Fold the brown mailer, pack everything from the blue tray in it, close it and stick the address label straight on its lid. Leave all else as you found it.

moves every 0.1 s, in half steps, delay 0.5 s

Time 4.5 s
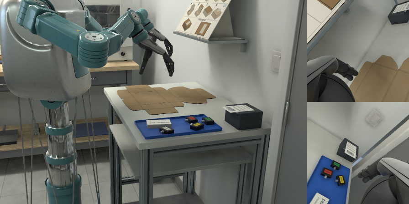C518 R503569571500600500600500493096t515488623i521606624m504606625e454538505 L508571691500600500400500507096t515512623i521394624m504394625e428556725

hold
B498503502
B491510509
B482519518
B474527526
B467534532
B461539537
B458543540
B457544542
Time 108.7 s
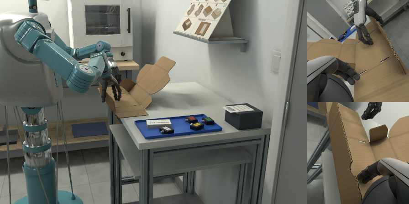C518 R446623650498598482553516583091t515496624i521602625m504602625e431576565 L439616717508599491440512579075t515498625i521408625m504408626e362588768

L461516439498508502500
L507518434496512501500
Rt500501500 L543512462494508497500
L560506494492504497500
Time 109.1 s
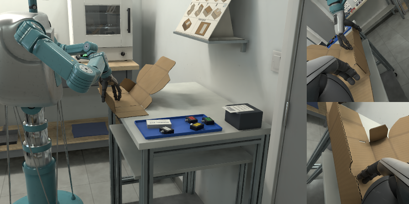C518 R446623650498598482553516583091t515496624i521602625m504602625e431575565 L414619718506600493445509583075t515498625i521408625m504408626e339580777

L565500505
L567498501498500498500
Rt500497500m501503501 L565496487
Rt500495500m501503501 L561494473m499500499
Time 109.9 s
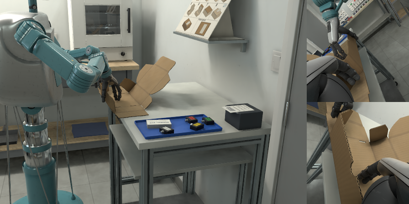C518 R446623650498598482553516583090t515497624i521602625m504602625e431575565 L424621706507599488452514586075t515498625i521408625m505408626e350589769

L496502440
Rm501502501 L480504446i501499500m500500501
L483504466
Rt500502501
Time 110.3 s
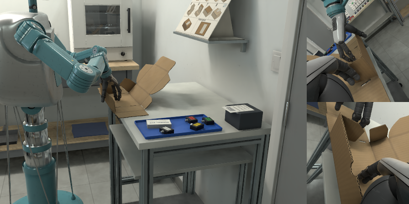C518 R446623650498598482553516583096t515490624i521602625m504602625e431575565 L435620697507599488451514586075t515498625i521409625m504408625e362593762

hold
Rt500503501
hold
L503500506
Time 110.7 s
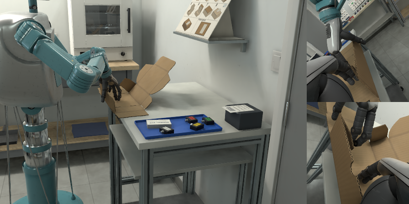C518 R446623650498598482553516583096t515491624i521602625m504602625e431576565 L433620686507599488451514586075t515498625i521409626m504408625e367598755

Rt499503501 L514498530
Rm501501502 L524498557
L512500571
Rm500501502 L490502574
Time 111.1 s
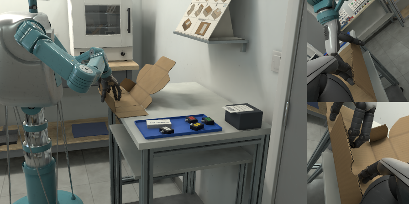C518 R446623650498598482553517583096t515491624i521602625m504603625e431576565 L433620685507599488451514586075t515498625i521408626m504408626e367599754

Rt500501500 L476504574
L473506566
L481504541
Rt500499500 L494502515
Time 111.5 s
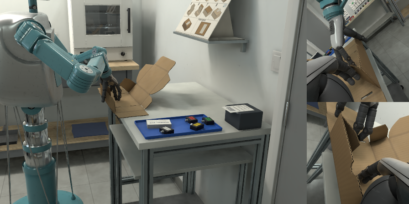C518 R446623650498598482553516583094t515493625i521602625m504602625e431576565 L436620693507599488451514586075t515498625i521408625m504408626e366596757

Rm501502501
hold
hold
L466500517
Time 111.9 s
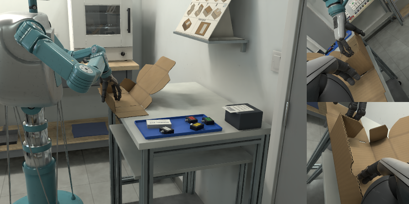C518 R446622650498598482553516583093t515494625i521602625m504602626e431576565 L431621707507599488451514586075t515498625i521408625m504408626e357591767

Rt501501500 L428498534
L411496543
Rm501502501 L415500542e407436539
L426520537500496498500
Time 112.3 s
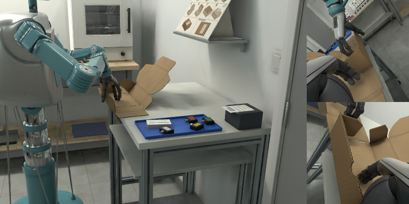C518 R446623650498598482553516583095t515491624i521602625m504602625e431576565 L430620708507599488451514586075t515498625i521408625m504408626e356590768

Rt499500500 L437544529497490496500
L447568524495486493500
L456582520495486491500
L480590513495488493500
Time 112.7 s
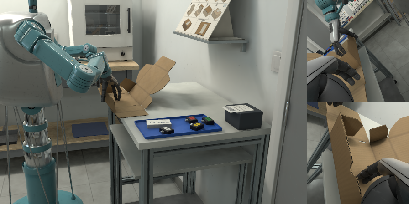C518 R446623650498598482553516583094t516492624i521602625m504602625e431576565 L415620715508599488451514586075t515498625i521408625m504408626e342583775

L505592507497490494500
L523588505497494496500
Rt499501500 L535574507497496496500
L561540516
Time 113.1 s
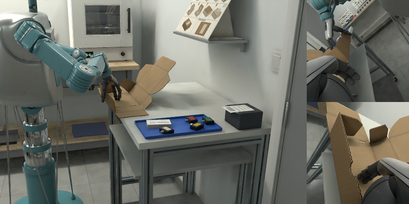C518 R446623650498598482553516583095t516492624i521602625m504602625e431575565 L403630721513598486446519582075t515498625i521408625m504408626e325571779

Rt498501500 L577504519
Rt498500500 L555468515
L521444505
L504432499502502502500
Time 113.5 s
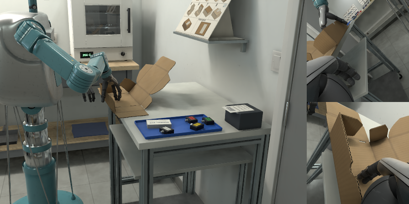C518 R446623650498598482553516583095t516492624i521602625m504602625e431575565 L405651723519597483441525577075t515498625i521408625m504408626e321583770

L503430495505504503500
L507432489505508505500
L512434484505512507500
R501520492493494507500t500501500 L519440479503516508500m501500499
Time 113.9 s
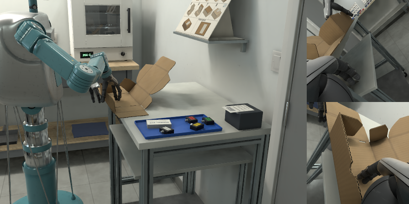C518 R446623650498598482553516583095t515492624i521602625m504602625e431575565 L416647726519597484441525577075t515498625i521408625m504408626e329587769

R503520490493488507500 L527446474501518508500
R505520489493484507500 L540458470495520505500
R505520489493484507500 L552470468488520498500m500499500
R505520489493484507500t500502500 L556474468483516494500
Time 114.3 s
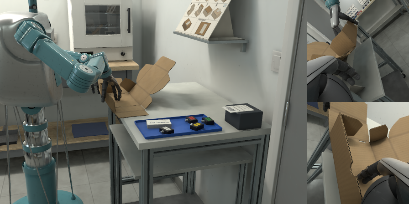C518 R446623650498598482553516583095t514492624i521602625m504602625e431575566 L416633724516598486444520580075t515498625i521408625m504408626e331581775

R505520491493484507500t500503500 L556474470481512493500
Rt500504500 L556474470479510493500
R501520492493496505500 L556474468481510493500m499499500
Rm501504501 L550472465485508494500
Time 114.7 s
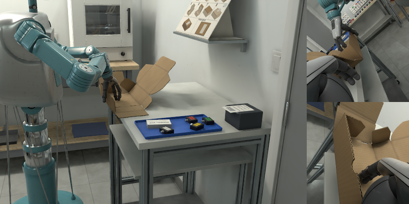C518 R447623649500598482544516588094t515493624i521602625m504602625e431574564 L424622718510598481457521588075t515498625i521408625m505409625e345584774

L541468460491506495500m499498500
Rt498500500 L530464466500504498500
L518464473506502503500
L516470471511500505500
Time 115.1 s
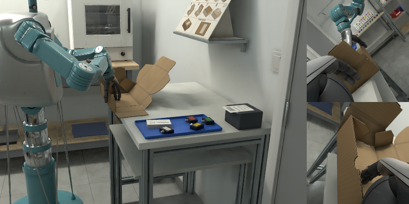C518 R448623649501598482538517591090t516496624i521602625m504601625e431573564 L434616711513594468465534587075t515498625i521408625m505409625e354588769

Rm501504501 L517478463515500506500
L518488457519500507500
Rm501505501 L520498453519500507500m500497500
L519506451519500507500i499494499m500496500
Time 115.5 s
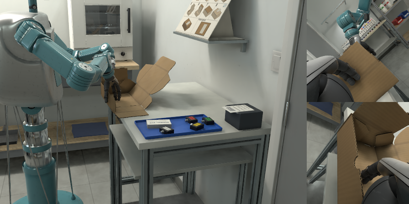C518 R448623649502598482537516591090t516497624i521602625m504601625e431573563 L442609704513592464469539587075t515498625i521408625m504409625e365590765

R499520494 L518508457519500507500i499494499
L513508474513498504500i499495499
Li500498500m501497501
L502504500i501501500
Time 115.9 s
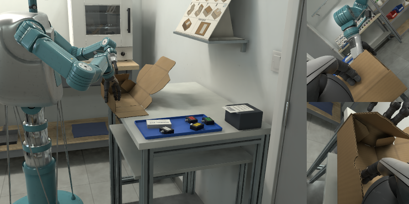C518 R448623649502598482538517591090t516496624i521602625m504601625e431573563 L444605697509596475468527591072t515498625i521412626m504409625e374587763

hold
Rm501505501
Li500501501m500498501
Rm501506501
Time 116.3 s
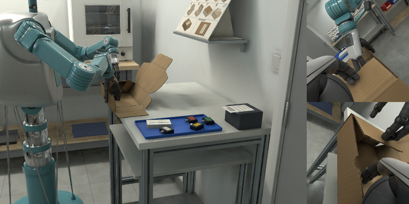C518 R448623649502598482538516591090t516496624i521602625m504601625e431573563 L447605690506599485467516593076t515498625i520406625m504408625e384586757

Li500501500
hold
hold
hold
Lm499498500
hold
hold
Rm501506501
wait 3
Lm500498499
hold
hold
Rm501507500
L504506499494502499500i500505501m500503501
L507512493468502490500t500494500i500510501m500509501
L513518490449500483500t500491499i500513500m500512500
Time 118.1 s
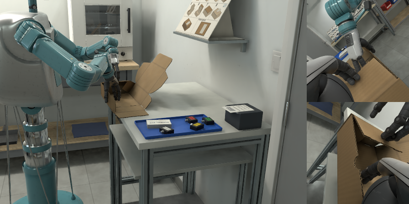C518 R448623649502598482538516591090t516496624i521602625m504602625e431573563 L447605690506599485467516593075t515498625i521408625m504408625e384586757

L511516494460500485500t500491499i500510499m500512500
L508510497479500491500t500491499i500510499m500512500
L504506501489500495500t500489500i500512500m500512500
L501504506494498497500t500501500i500511500m500512500
L501506508494498499500i500511500m500512500
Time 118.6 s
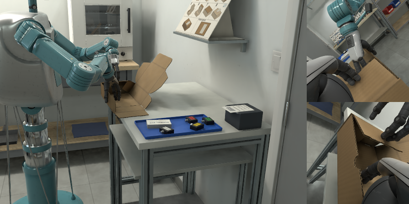C518 R448623649502598482538516591091t516496624i521602625m504602625e431573563 L447606688508597475468526591070t515497625i521413626m504411625e381588757

L501508506494500499500m500512500
L501508508496500499500t500490499i500503499m500501499
L499510510496500499500t500487499i499502499m500502498
Rm500506501 L499510510494500499500t500486499i499503499m500503498
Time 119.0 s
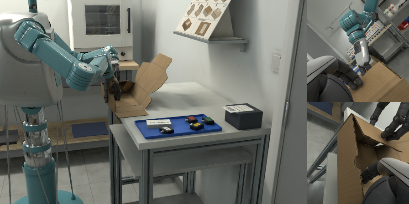C518 R448623649502598482538516591091t515496624i521602625m504602625e431573563 L449607687516588456471547583048t515488624i521427625m504424625e374594755

L499508510494500499500t500493500i500504500m500502500
L501506508492500499500t500495500i500505499m500502500
L501506508492500497500t500495500i500505499m500502500
Rt500500501 L499508508491500495500i500506499m500503500
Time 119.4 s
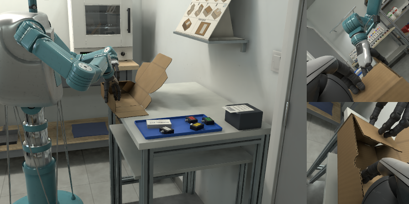C518 R448623648502598482538516591091t515496624i521602625m504602625e431573563 L448607688518586452472551581039t515488624i521437625m504432626e372595755

L499508510489500495500t500496499
Rt500501500 L499508508487500496500t500496499i500506499m500503500
Rm501506501 L499508508487500496500t500496500m500503500
L499510510487500496500t500497500i500505499
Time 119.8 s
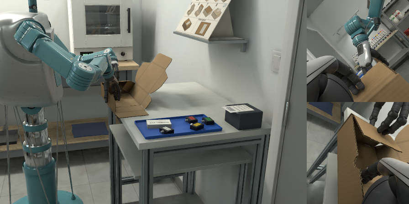C518 R448623649502598482537516591091t515496624i521602625m504602625e431573563 L448608690519583447472556578029t515478624i521436625m504434625e369596755

L501510510490500497500t500497500m500503499
L501510508492500497500t500497499i500505499m500504499
L501512506492500497500
L501512506492500497500
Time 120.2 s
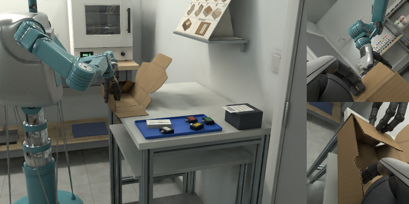C518 R448623648502598482537516591092t515495625i521602625m504602625e431573563 L447608691521577440475563573022t515475623i521438625m504436625e366598754

L501512506492500497500t500498500i499506499m501504499
hold
hold
hold
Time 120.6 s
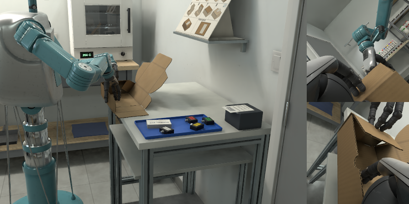C518 R448623649502598482537516591090t516497624i521602625m504602626e431573563 L447609693524570433477571567018t516471623i521440625m504438625e364601752

Rt499501501i500499500m500503500 Li500505498
Rt500499500i500502500m500508500 L500512502505500503500
L499514504509498505500
Rt500499499m501508500 L499518504
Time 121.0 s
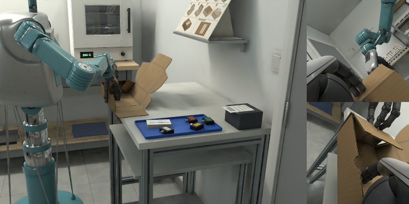C518 R448623649502598482537516591090t516497624i521602625m504602626e431573563 L447609693525566429479575563016t516470623i521440626m504439625e363602750

R499520496493502507500m501508500 L500522502505500503500
R498516500497514508500t499500500m501509500 L500522500
R497510505503528510500t499500500
R497504508505532509500t499500500 L500518500
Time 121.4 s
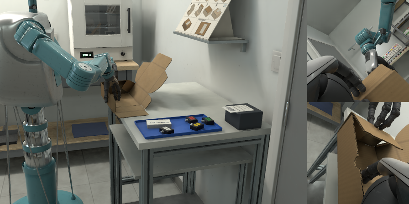C518 R448623648502598482537516591091t516496624i521602625m504602625e431573563 L446609693525567430478574564016t516470623i521440626m504438625e363602751

R501504508503522508500
hold
Rm499502500
R502500502500500500500m499501500 L502502502500500500500
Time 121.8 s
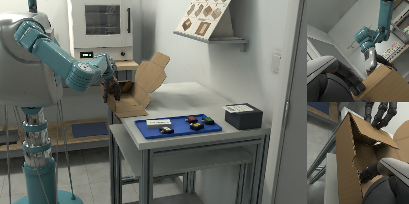C518 R448623649499599484543515589093t516495624i521603625m505603625e431573563 L446610694525568431477573564018t516470623i521438626m504436626e363601751

Rt500501500m498500500
Rm499497500 L502504500
R500502500t501500500m500495500 Lt500499500i500506499m500504500
Rt500499500
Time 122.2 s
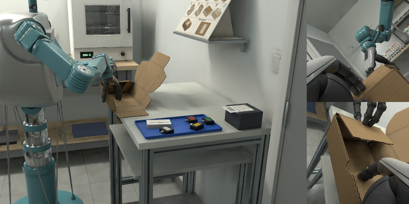C518 R447622650494599487554514583096t516495624i521603625m505609625e429576563 L446610694525568431477573564018t516469623i521438626m504435626e363601751

Rm500497500
Lm500503499
R500500500500504502500t500501500 L500514500502500502500
R498500500501510504500 L498524498506500503500t499500500i499503499
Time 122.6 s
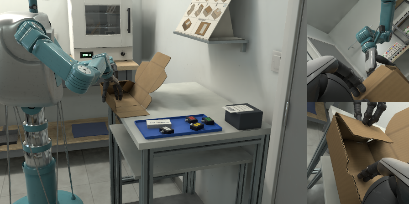C518 R447622650494599488554514583095t516495624i521603625m504608625e429576563 L447609694525568431477574564014t516470623i521442625m505439625e363602751

R500480498506510503500 L498526498507500505500t500501500i500503499m500502499
R507448491514504500500t499499500 Lt500499501i500497499m500500499
R512424484520498497500t499497501 L498522500505502503500t500499501
R510438486516496498500t499496500 Lm500504498
